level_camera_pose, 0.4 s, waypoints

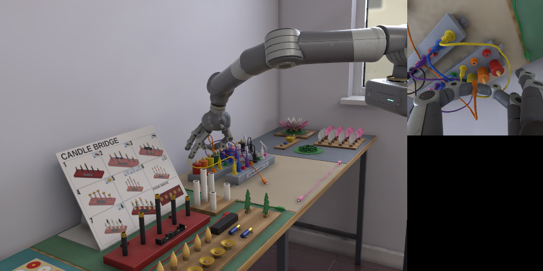R 20 442 1617, -13 95 29, -96 -5 -29, 5, tips 0 -16 157, 30 96 176, 0 12 159, -30 96 176. Base. Camera 570, -1 23 97, 100 4 0
R505610654487595529404495471005t500500500i500500500m500500500r500500500 B500500500

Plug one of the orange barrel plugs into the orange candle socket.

R505623654486595529405495471000t500518488m500471478r500501500
